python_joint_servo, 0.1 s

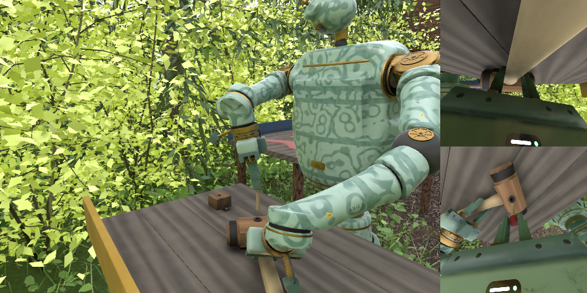R joints 81 -5 -75 66 119 -117 144, 466 89 975, -15 12 -98, -60 -80 0, 17. L joints 65 32 -74 50 145 -96 93, 518 189 840, -25 -66 -70, 87 -47 13, 33. Torso joints 345. Base. Camera 895 684 1234, -47 -86 -22, -87 49 -4
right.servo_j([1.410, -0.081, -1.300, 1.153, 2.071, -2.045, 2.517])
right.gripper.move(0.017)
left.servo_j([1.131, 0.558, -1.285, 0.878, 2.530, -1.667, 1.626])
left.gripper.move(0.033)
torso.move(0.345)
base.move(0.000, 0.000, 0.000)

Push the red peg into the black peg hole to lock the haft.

right.servo_j([1.397, -0.085, -1.301, 1.142, 2.053, -2.032, 2.500])
right.gripper.move(0.000)
left.servo_j([1.134, 0.556, -1.289, 0.876, 2.529, -1.669, 1.638])
left.gripper.move(0.023)
